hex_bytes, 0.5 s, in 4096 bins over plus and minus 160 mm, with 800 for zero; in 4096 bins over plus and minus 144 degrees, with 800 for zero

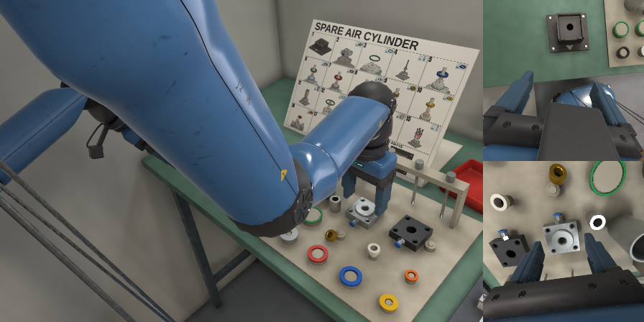R 164 575 560, 0 100 0, -65 0 76, 65. L -236 476 677, 45 86 23, 45 0 -89, 94. Base. Camera 1431, -10 61 78, 99 15 0

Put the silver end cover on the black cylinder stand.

7FC7E793A8008008004EF8007FF805800800800000800800800
